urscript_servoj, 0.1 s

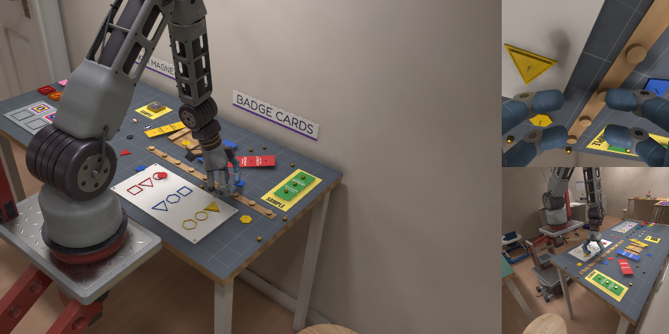R joints -2 37 135 -89 19 68, 681 -65 841, 14 -32 -93, 92 39 1, 33, tips 18 -25 131, 18 25 130, -18 24 130, -18 -24 130. Torso joints 448. Base. Camera -138 -694 1657, 67 46 -58, 59 -80 5
servoj([-0.0431, 0.6452, 2.3519, -1.5536, 0.3368, 1.1782])
rq_move(187)
set_thumb([0.018, -0.025, 0.131])
set_index([0.018, 0.025, 0.130])
set_middle([-0.018, 0.024, 0.130])
set_ring([-0.018, -0.024, 0.130])
set_torso([0.448])
set_base([0.000, 0.000, 0.0000])

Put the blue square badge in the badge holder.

servoj([-0.0505, 0.6992, 2.1898, -1.1620, 0.3774, 0.8610])
rq_move(184)
set_thumb([0.018, -0.026, 0.131])
set_index([0.018, 0.026, 0.130])
set_middle([-0.018, 0.025, 0.130])
set_ring([-0.018, -0.025, 0.130])
